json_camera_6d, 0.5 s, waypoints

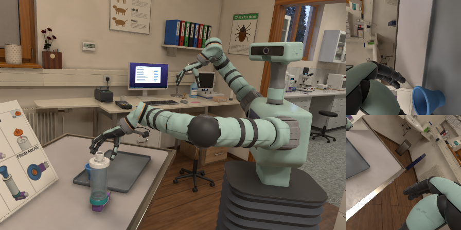R 72 -141 1213, -9 97 24, -99 -10 6, 81, tips 13 -10 103, 18 89 104, 3 90 105. L -248 139 924, -34 89 -30, 89 20 -40, 70, tips 12 2 104, 18 -81 105, 3 -81 105. Base. Camera 471, 9 -97 -24
{"right": {"position": [0.072, -0.141, 1.213], "rotation": [-0.083, 0.231, -0.969, -0.993, -0.104, 0.060], "gripper": 0.081, "thumb": [0.013, -0.010, 0.103], "index": [0.018, 0.089, 0.104], "middle": [0.003, 0.090, 0.105]}, "left": {"position": [-0.248, 0.139, 0.924], "rotation": [0.300, 0.402, 0.865, 0.893, 0.201, -0.403], "gripper": 0.070, "thumb": [0.012, 0.002, 0.104], "index": [0.018, -0.081, 0.105], "middle": [0.003, -0.081, 0.105]}, "base": [0.000, 0.000, 0.000]}

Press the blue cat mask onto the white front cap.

{"right": {"position": [0.072, -0.141, 1.213], "rotation": [-0.083, 0.234, -0.969, -0.993, -0.103, 0.060], "gripper": 0.081, "thumb": [0.013, -0.010, 0.103], "index": [0.018, 0.089, 0.104], "middle": [0.003, 0.090, 0.105]}, "left": {"position": [-0.254, 0.150, 0.950], "rotation": [0.317, 0.491, 0.811, 0.866, 0.200, -0.459], "gripper": 0.071, "thumb": [0.012, 0.003, 0.105], "index": [0.018, -0.081, 0.105], "middle": [0.003, -0.081, 0.105]}, "base": [0.000, 0.000, -0.001]}
